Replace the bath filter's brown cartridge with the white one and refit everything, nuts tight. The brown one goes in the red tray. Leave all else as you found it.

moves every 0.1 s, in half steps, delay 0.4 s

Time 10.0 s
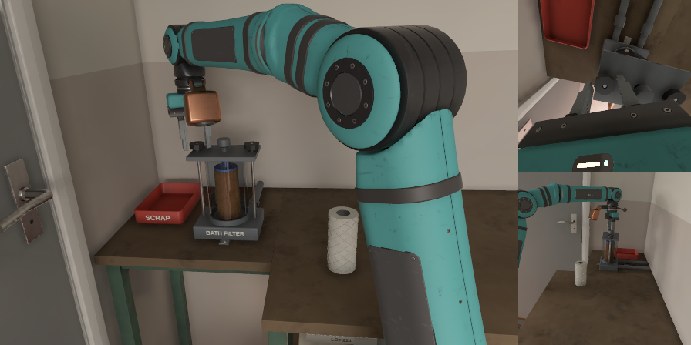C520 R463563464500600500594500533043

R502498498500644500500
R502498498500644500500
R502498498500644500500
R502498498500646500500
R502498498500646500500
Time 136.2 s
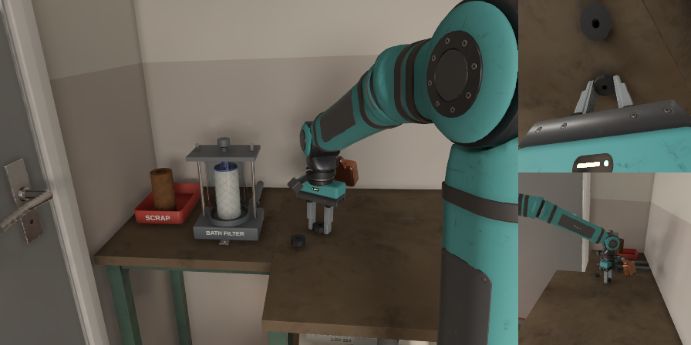C520 R535616455500600500421500561032

R486352500500480500500
R474352501500458500500
R454360504500426500500
R436372506500396500500
R422392508500372500500
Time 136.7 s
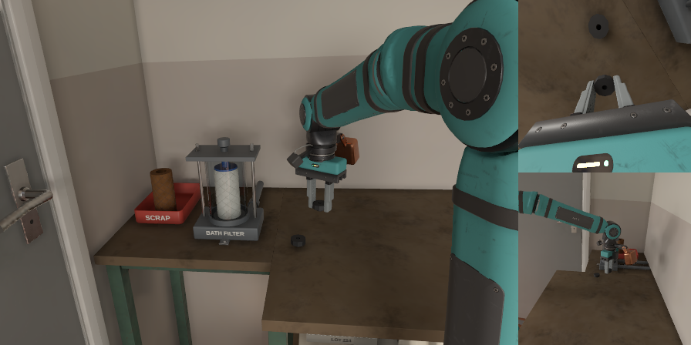C520 R535598455500600500420500560032

R412414509500358500500
R408430508500352500500
R408438508500350500500
R408440508500350500500
R409442510498350500500
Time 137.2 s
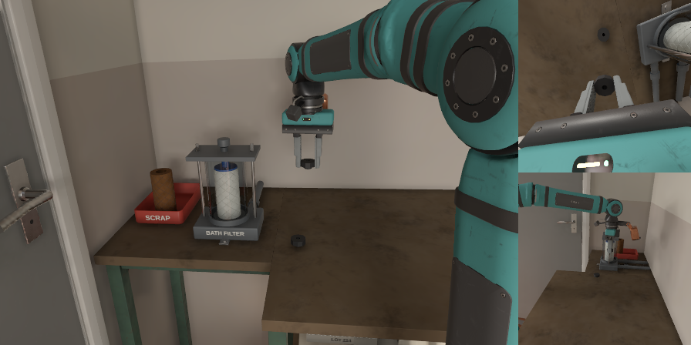C520 R526572456500600500401500515032

R407444512498350500500
R407444510498350500500
R407444510498350502500
R409444510498350502500
R409444510498348500500
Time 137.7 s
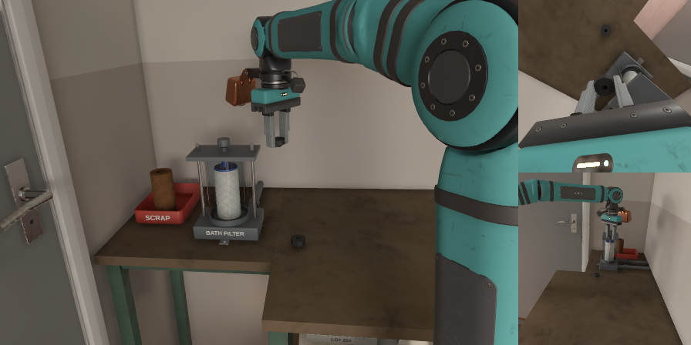C520 R509560458501600501434501425032

R409446510500348500500
R409444510500348500500
R409446510500350500500
R409454510500350500500
R410470510500352500500
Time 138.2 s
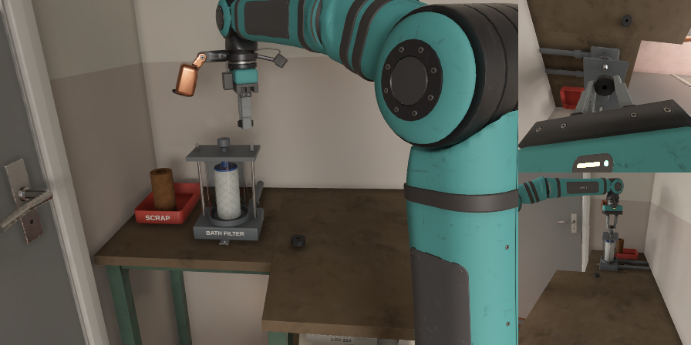C520 R491549461500600500529500404032

R418502509500364500500
R430536507500382500500
R450572504500414500500
R468594502500446500500
R486588500
